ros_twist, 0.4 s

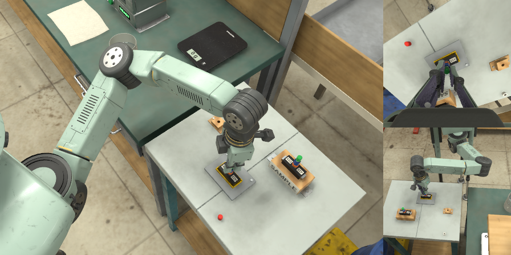R 560 -284 83, 1 0 -100, 69 73 1, 10. Base. Camera 181 -420 884, 43 30 -85, 59 -81 1

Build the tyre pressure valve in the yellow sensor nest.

twist: {linear: {x: -0.001, y: -0.001, z: -0.001}, angular: {x: 0.01, y: -0.01, z: -2.09}}
gripper: {position: 0.007}
cmd_vel: {linear: {x: 0.000, y: 0.000}, angular: {z: 0.000}}
